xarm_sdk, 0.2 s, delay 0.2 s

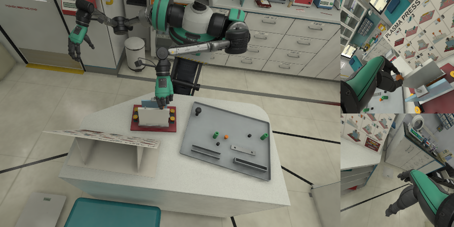R 398 -521 222, -1 0 -100, 98 -20 -1, 96, tips 15 -12 123, 21 106 124, 4 106 125, -13 107 122, -28 104 102. L 586 -34 211, 6 15 -99, -96 -26 -10, 5, tips 15 -33 124, 16 -61 126, 7 -45 63, -10 -43 56, -22 -42 51. Base. Camera 1054 84 868, -55 -9 -83, -27 96 8
right.set_servo_cartesian([398.2, -521.0, 221.9, -179.5, 0.3, 78.6])
right.set_gripper_position(850)
right.move_thumb(15.0, -12.1, 123.1)
right.move_index(21.1, 105.7, 124.2)
right.move_middle(4.0, 106.3, 125.3)
right.move_ring(-12.5, 106.7, 121.6)
right.move_little(-28.1, 104.4, 102.2)
left.set_servo_cartesian([586.4, -33.7, 211.4, -174.3, 7.5, -74.2])
left.set_gripper_position(45)
left.move_thumb(14.8, -32.6, 124.3)
left.move_index(15.9, -60.6, 125.5)
left.move_middle(6.6, -44.9, 62.5)
left.move_ring(-10.3, -42.9, 55.9)
left.move_little(-22.0, -42.0, 51.1)
base.move(0.0, 0.0, 0.0)

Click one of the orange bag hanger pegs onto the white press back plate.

right.set_servo_cartesian([399.0, -521.0, 221.6, -179.4, 0.3, 78.6])
right.move_thumb(14.9, -12.0, 123.1)
left.set_servo_cartesian([586.7, -33.1, 197.7, -174.6, 7.7, -74.3])
left.set_gripper_position(0)
left.move_thumb(17.8, -51.6, 117.3)
left.move_index(18.9, -40.6, 117.5)
left.move_middle(6.5, -44.4, 62.8)
left.move_ring(-10.5, -43.2, 55.6)
left.move_little(-21.6, -42.0, 51.2)
base.move(-0.1, 0.1, 0.0)
